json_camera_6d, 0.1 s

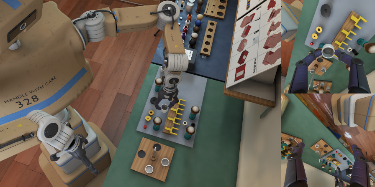R -196 227 893, 17 45 88, -46 -75 48, 126, tips 0 -74 146, 0 74 147. L 117 65 1153, -5 60 80, 97 -15 18, 33, tips 0 25 146, 0 -24 146. Base. Camera 1151, 2 -54 -84
{"right": {"position": [-0.196, 0.227, 0.893], "rotation": [-0.873, 0.481, -0.076, -0.456, -0.752, 0.476], "gripper": 0.126, "thumb": [0.000, -0.074, 0.146], "index": [0.000, 0.074, 0.147]}, "left": {"position": [0.117, 0.065, 1.153], "rotation": [-0.229, -0.783, 0.578, 0.972, -0.151, 0.180], "gripper": 0.033, "thumb": [0.000, 0.025, 0.146], "index": [0.000, -0.024, 0.146]}, "base": [0.000, 0.000, 0.000]}

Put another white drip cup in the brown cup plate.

{"right": {"position": [-0.196, 0.227, 0.893], "rotation": [-0.873, 0.481, -0.076, -0.456, -0.752, 0.476], "gripper": 0.126, "thumb": [0.000, -0.074, 0.146], "index": [0.000, 0.074, 0.147]}, "left": {"position": [0.109, 0.098, 1.127], "rotation": [-0.066, -0.779, 0.623, 0.996, -0.012, 0.091], "gripper": 0.018, "thumb": [0.000, 0.017, 0.144], "index": [0.000, -0.012, 0.143]}, "base": [0.000, 0.000, 0.000]}
